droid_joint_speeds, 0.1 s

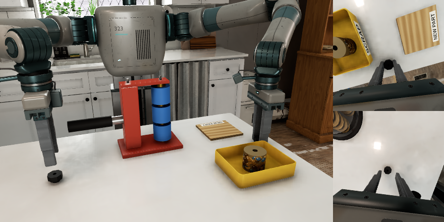R joints 94 39 -95 85 93 -88 -49, 685 -265 74, 0 0 -100, -100 -10 0, 52. L joints 107 44 -125 94 -79 66 130, 639 326 16, 0 0 -100, -100 6 0, 32. Torso joints 726. Base. Camera 1287 -101 388, -92 19 -35, 21 98 -2

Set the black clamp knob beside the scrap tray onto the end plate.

[0.00, 0.00, 0.00, 0.00, 0.00, 0.00, 0.00, 0.60, 0.00, 0.00, 0.00, 0.00, 0.00, 0.00, 0.00, 0.99, 0.000, 0.000, 0.000, 0.00]
